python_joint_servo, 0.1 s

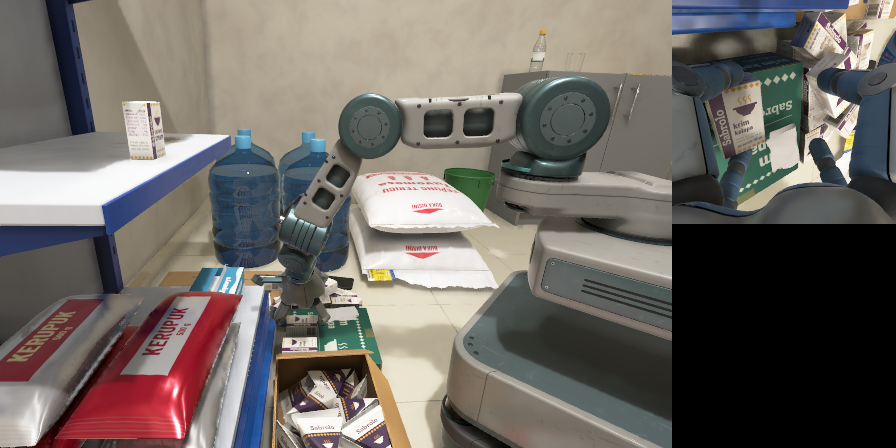R joints -38 6 87 73 34 10 114, 644 167 141, 39 -41 -83, -11 -91 40, 97, tips 0 -63 158, 54 0 157, 0 54 157, -66 0 158. Torso joints 115. Camera 73 735 644, 60 -73 -33, -76 -65 4
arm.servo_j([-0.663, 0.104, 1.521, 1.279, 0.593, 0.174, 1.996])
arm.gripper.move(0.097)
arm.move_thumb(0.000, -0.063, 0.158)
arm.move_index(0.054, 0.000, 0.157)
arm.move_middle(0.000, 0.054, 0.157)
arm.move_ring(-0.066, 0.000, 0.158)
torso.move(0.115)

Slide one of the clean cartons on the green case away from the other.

arm.servo_j([-0.663, 0.104, 1.519, 1.282, 0.592, 0.172, 1.997])
arm.gripper.move(0.095)
arm.move_thumb(0.000, -0.059, 0.158)
arm.move_index(0.057, 0.000, 0.157)
arm.move_middle(0.000, 0.055, 0.157)
arm.move_ring(-0.060, 0.000, 0.158)
